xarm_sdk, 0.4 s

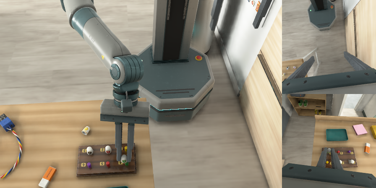R 894 -314 66, 53 -8 -85, -15 -99 0, 17. L 556 52 249, 0 0 -100, 0 100 0, 128. Camera 1224 -287 797, -60 4 -80, 6 100 0
right.set_servo_cartesian([894.4, -314.0, 66.4, -179.9, -32.2, -8.8])
right.set_gripper_position(115)
left.set_servo_cartesian([556.0, 52.2, 248.7, 179.9, -0.1, -179.9])
left.set_gripper_position(850)

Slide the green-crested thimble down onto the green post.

right.set_servo_cartesian([894.2, -306.6, 60.9, -179.9, -32.1, -8.4])
right.set_gripper_position(2)
left.set_servo_cartesian([555.9, 51.9, 248.8, 179.9, -0.1, -180.0])
